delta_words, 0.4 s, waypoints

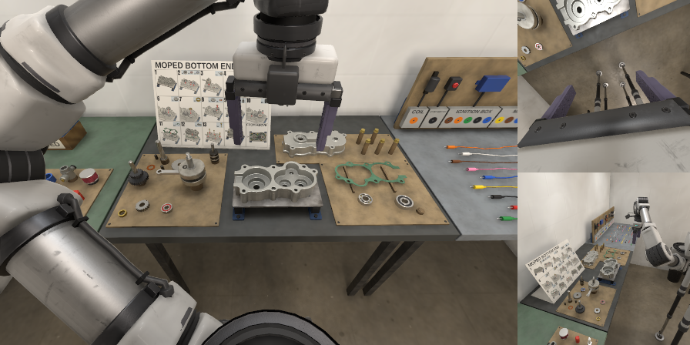R 30 209 279, 0 100 0, 99 0 -12, 110. Base. Camera 1388, 0 71 71, 100 0 0

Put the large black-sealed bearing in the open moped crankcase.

R right 1 down 1 away 1 tipaway 0 B572436538
